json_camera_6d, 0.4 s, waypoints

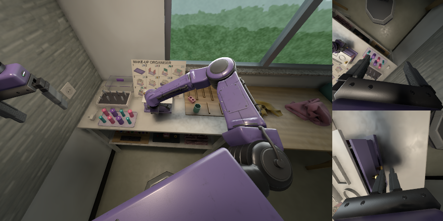R -67 6 783, 2 35 94, -5 94 -35, 14. L -356 -1 318, 0 58 81, -90 35 -25, 94. Base. Head -26 54. Camera 727, 0 -58 -81
{"right": {"position": [-0.067, 0.006, 0.783], "rotation": [0.998, 0.044, -0.035, -0.054, 0.935, -0.350], "gripper": 0.014}, "left": {"position": [-0.356, -0.001, 0.318], "rotation": [0.435, 0.733, -0.523, -0.900, 0.355, -0.253], "gripper": 0.094}, "base": [0.000, 0.000, 0.000], "head": [-0.450, 0.951]}

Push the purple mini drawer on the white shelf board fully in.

{"right": {"position": [-0.067, -0.006, 0.790], "rotation": [0.998, 0.045, -0.034, -0.055, 0.935, -0.350], "gripper": 0.015}, "left": {"position": [-0.355, -0.002, 0.318], "rotation": [0.435, 0.733, -0.523, -0.900, 0.354, -0.252], "gripper": 0.094}, "base": [0.000, 0.000, 0.000], "head": [-0.435, 0.951]}
